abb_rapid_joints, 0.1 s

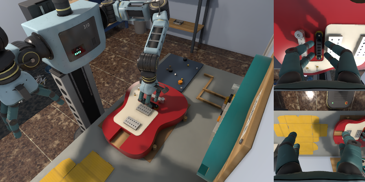R joints 0 108 28 113 -61 107 122, 354 -361 321, 0 0 -100, 0 100 0, 112, tips 19 -66 131, 19 66 131, -19 66 131, -19 -66 131. L joints 97 19 -107 92 -84 75 -20, 461 30 71, 0 0 -100, -2 -100 0, 26, tips 18 21 131, 19 -21 131, -19 -21 131, -19 21 131. Torso joints 676. Base. Camera 776 -415 684, -47 53 -71, 80 60 -7
T_ROB_R: MoveAbsJ [0.2,108.5,28.0,113.1,-60.8,106.7,122.1], vmax, fine, tool0;
T_ROB_R: g_MoveTo 111.7;
T_ROB_R: Set_thumb [18.6,-65.9,131.1];
T_ROB_R: Set_index [18.6,65.8,131.2];
T_ROB_R: Set_middle [-18.6,65.7,131.2];
T_ROB_R: Set_ring [-18.6,-65.8,131.2];
T_ROB_L: MoveAbsJ [97.1,19.5,-107.0,92.4,-83.8,74.9,-19.7], vmax, fine, tool0;
T_ROB_L: g_MoveTo 26.3;
T_ROB_L: Set_thumb [18.2,21.3,131.3];
T_ROB_L: Set_index [18.6,-21.2,131.2];
T_ROB_L: Set_middle [-18.6,-21.2,131.1];
T_ROB_L: Set_ring [-18.6,21.1,131.2];
Set_torso [675.7];
Set_base [0.0,0.0,0.0];

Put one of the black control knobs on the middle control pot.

T_ROB_R: Set_thumb [18.6,-65.8,131.2];
T_ROB_R: Set_index [18.6,65.7,131.2];
T_ROB_R: Set_ring [-18.6,-65.7,131.2];
T_ROB_L: MoveAbsJ [98.8,21.3,-106.0,94.3,-82.6,76.5,-19.4], vmax, fine, tool0;
T_ROB_L: g_MoveTo 26.5;
T_ROB_L: Set_thumb [18.2,21.7,131.4];
T_ROB_L: Set_index [18.6,-20.9,131.2];
T_ROB_L: Set_middle [-18.6,-20.9,131.2];
T_ROB_L: Set_ring [-18.6,21.5,131.2];
Set_base [0.2,0.0,0.0];
